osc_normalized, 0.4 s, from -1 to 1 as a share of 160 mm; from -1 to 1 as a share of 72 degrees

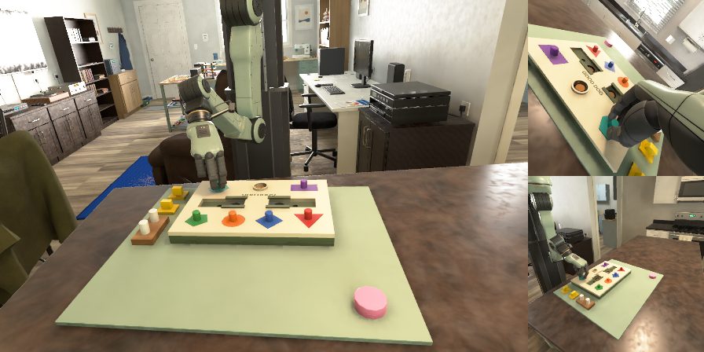R 464 -38 64, 0 1 -100, 93 36 0, 10, tips 20 40 149, 31 70 150, 8 68 150, -13 51 68. Base. Camera 1224 211 426, -90 -14 -41, -12 99 -7

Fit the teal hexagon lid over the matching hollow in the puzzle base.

[0.001, -0.002, 0.012, 0.000, 0.000, -0.007, 0.76, -0.001, -0.019, 0.002, 0.002, 0.027, 0.001, 0.000, 0.019, -0.004, 0.000, 0.000, 0.000, 0.000, 0.000, 0.000]
